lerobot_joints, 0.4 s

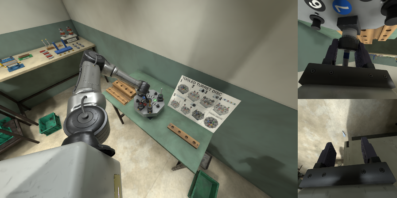R joints 113 89 -95 132 102 -103 6, 322 -411 401, 0 0 -100, 62 -79 0, 61. L joints 78 98 -117 113 38 -77 -49, 256 661 146, -6 64 -76, -100 -10 -1, 41. Torso joints 431. Base. Head 75 52. Camera 179 73 768, 16 60 -78, 97 -25 0
{"right_j1.pos": 112.8, "right_j2.pos": 89.3, "right_j3.pos": -94.9, "right_j4.pos": 131.9, "right_j5.pos": 102.4, "right_j6.pos": -103.0, "right_j7.pos": 6.0, "right_grip.pos": 64, "left_j1.pos": 78.3, "left_j2.pos": 98.2, "left_j3.pos": -116.7, "left_j4.pos": 113.3, "left_j5.pos": 37.5, "left_j6.pos": -77.2, "left_j7.pos": -48.7, "left_grip.pos": 44, "t1.pos": 430.6, "forward.pos": 0.0, "left.pos": 0.0, "turn_left.pos": 0.0, "pan.pos": 75.3, "tilt.pos": 51.5}

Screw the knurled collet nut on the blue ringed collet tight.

{"right_j1.pos": 112.8, "right_j2.pos": 89.3, "right_j3.pos": -94.9, "right_j4.pos": 131.9, "right_j5.pos": 102.4, "right_j6.pos": -103.0, "right_j7.pos": 6.0, "right_grip.pos": 64, "left_j1.pos": 78.7, "left_j2.pos": 94.0, "left_j3.pos": -115.1, "left_j4.pos": 108.1, "left_j5.pos": 48.5, "left_j6.pos": -84.7, "left_j7.pos": -38.9, "left_grip.pos": 57, "t1.pos": 430.6, "forward.pos": 0.0, "left.pos": -0.1, "turn_left.pos": 0.0, "pan.pos": 75.3, "tilt.pos": 51.5}
